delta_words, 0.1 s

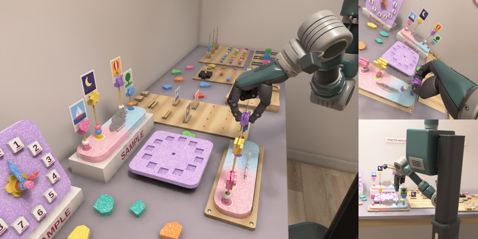R 160 289 496, -5 100 0, -92 -5 38, 14, tips 16 32 124, 24 61 126, 6 61 125, -10 43 55, -22 43 50. Base. Camera 1255, 0 52 86, 100 -1 0

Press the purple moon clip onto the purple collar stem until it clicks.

R right 1 up 2 near 1 tipaway 0 close 14t500503499i500497499m500498499r500499503l501499503 B500500500
